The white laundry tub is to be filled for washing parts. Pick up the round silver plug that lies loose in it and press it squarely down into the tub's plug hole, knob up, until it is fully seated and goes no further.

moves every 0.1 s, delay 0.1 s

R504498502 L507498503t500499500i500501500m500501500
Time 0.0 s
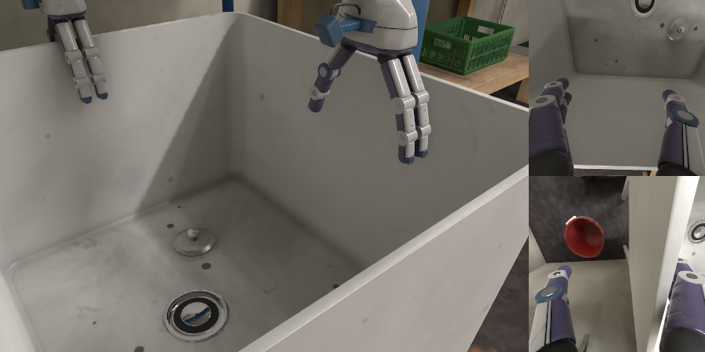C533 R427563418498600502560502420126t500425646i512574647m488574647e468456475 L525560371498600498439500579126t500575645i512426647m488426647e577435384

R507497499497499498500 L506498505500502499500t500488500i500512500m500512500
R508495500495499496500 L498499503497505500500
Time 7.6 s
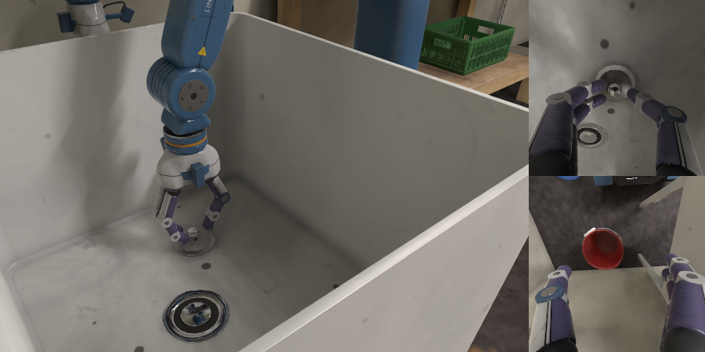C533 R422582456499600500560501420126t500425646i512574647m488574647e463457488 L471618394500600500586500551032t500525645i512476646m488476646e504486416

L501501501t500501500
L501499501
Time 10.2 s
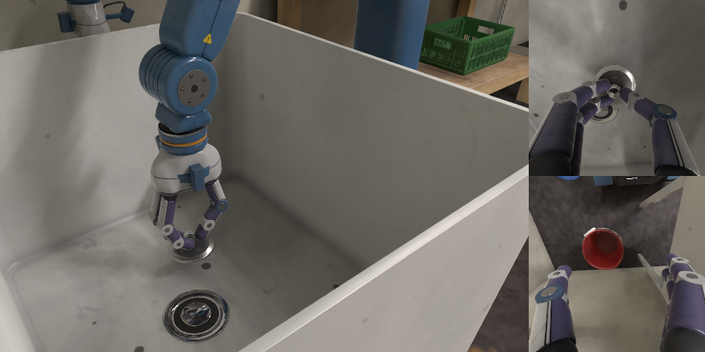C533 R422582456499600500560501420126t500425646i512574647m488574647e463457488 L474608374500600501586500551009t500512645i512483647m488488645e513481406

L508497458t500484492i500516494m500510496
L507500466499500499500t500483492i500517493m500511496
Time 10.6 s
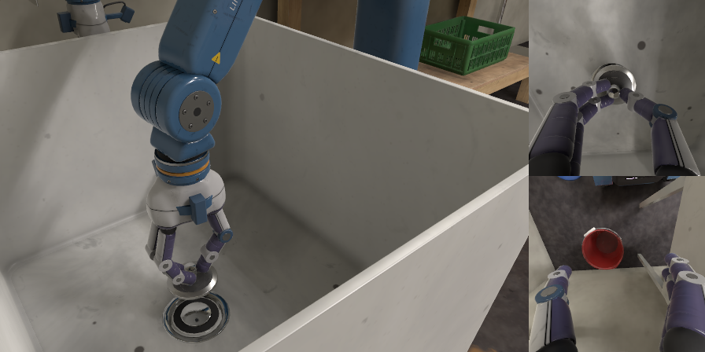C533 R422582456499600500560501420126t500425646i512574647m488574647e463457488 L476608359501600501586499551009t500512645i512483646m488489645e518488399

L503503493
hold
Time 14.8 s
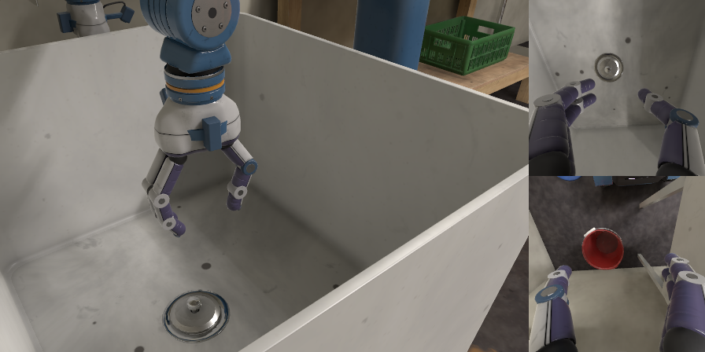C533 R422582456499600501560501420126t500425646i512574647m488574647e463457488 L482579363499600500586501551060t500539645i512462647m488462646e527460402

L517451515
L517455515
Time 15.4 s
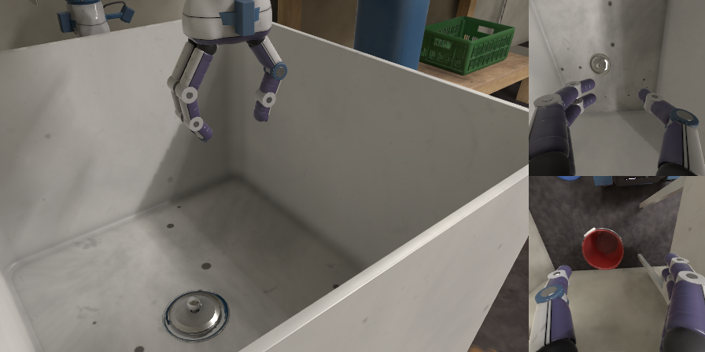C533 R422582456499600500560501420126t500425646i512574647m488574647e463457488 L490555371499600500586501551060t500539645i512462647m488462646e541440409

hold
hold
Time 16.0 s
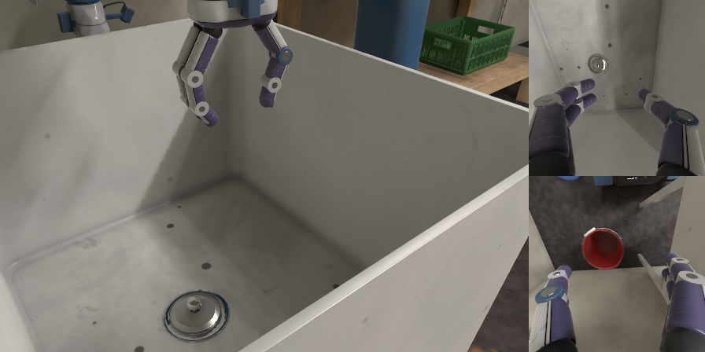C533 R422582456499600500560501420126t500425646i512574647m488574647e463457488 L490554372500600500586500551060t500539645i512462647m488462646e542439410

hold
hold
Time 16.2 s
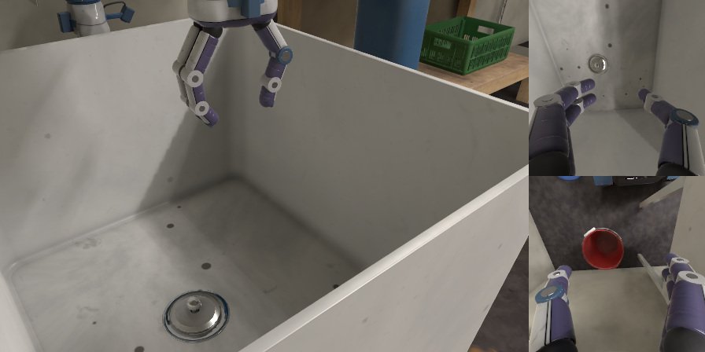C533 R422582456499600500560501420126t500425646i512574647m488574647e463457488 L490554372500600500586500551060t500539645i512462647m488462646e542439410

hold
hold
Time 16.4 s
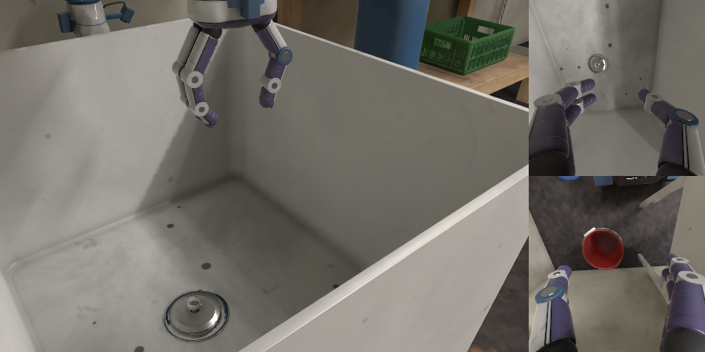C533 R422582456499600500560501420126t500425646i512574647m488574647e463457488 L490554371500600500586500551060t500539645i512462647m488462646e542439410

hold
hold
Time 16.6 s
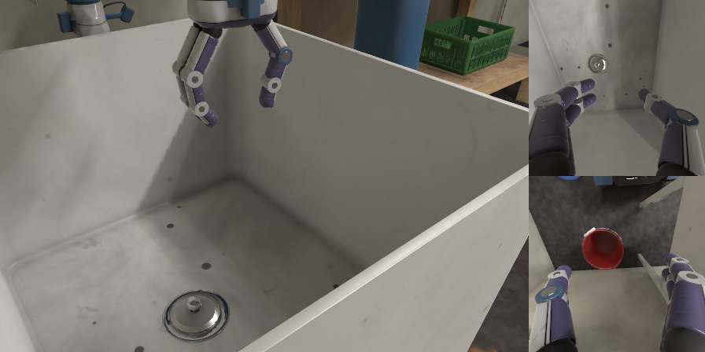C533 R422582456499600500560501420126t500425646i512574647m488574647e463457488 L490554372500600500586500551060t500539645i512462647m488462646e542439410

hold
hold
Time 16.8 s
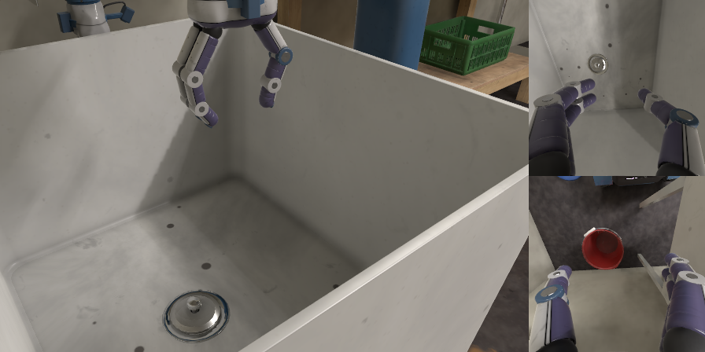C533 R422582456499600500560501420126t500425646i512574647m488574647e463457488 L490554371500600500586500551060t500539645i512462647m488462646e542439410

hold
hold
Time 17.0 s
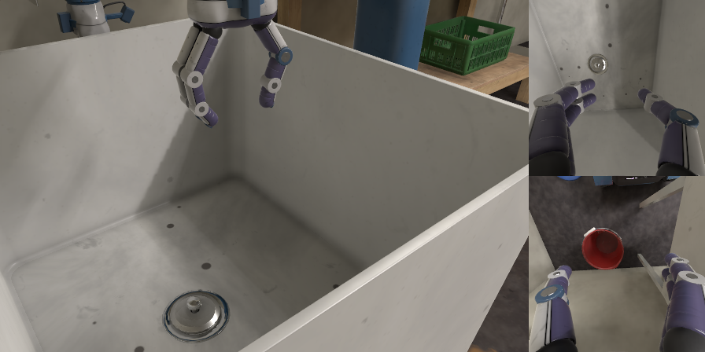C533 R422582456499600500560501420126t500425646i512574647m488574647e463457488 L490554372500600500586500551060t500539645i512462647m488462646e542439410

hold
hold
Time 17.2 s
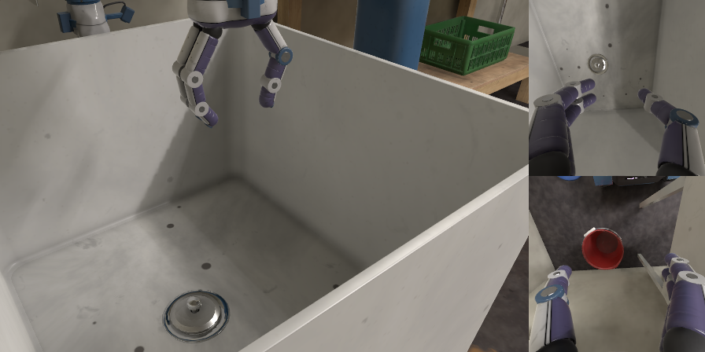C533 R422582456499600500560501420126t500425646i512574647m488574647e463457488 L490554372500600500586500551060t500539645i512462647m488462646e542439410

done
